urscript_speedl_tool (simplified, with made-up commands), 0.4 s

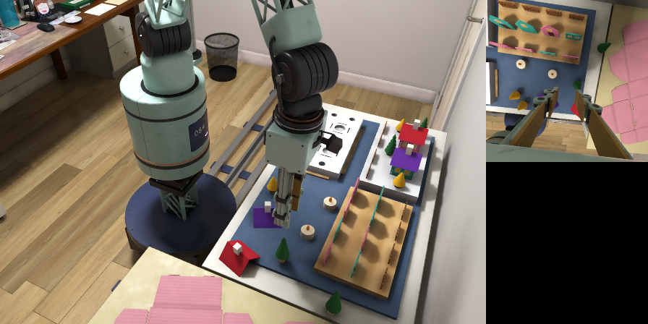R 97 686 629, -2 100 -1, -45 -1 -90, 46. Camera 1629, 0 66 75, 100 0 0

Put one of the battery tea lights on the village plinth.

speedl(in_tool([0.078, -0.121, 0.104, 0.00, 0.00, 0.00]), a=5)
rq_move(189)
